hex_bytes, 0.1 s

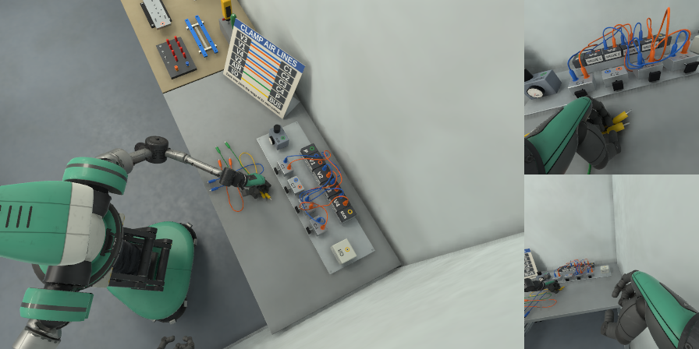R -239 1103 -80, 13 71 69, 98 -19 1, 13, tips 17 27 107, 17 67 108, 6 43 74, -10 41 66, -22 39 60. L 5 1426 466, 24 91 -34, -82 0 -57, 1, tips 18 -35 106, 19 -57 107, 6 -44 71, -10 -40 63, -21 -40 57. Base. Camera 1425, 0 93 37, 100 0 0

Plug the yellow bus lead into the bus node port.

800800800800800800DCD800800800800800800800800800800800800800800800800800800800800800FFF7FE7F37F48008008008008007F48008037F48047F97F1800800800
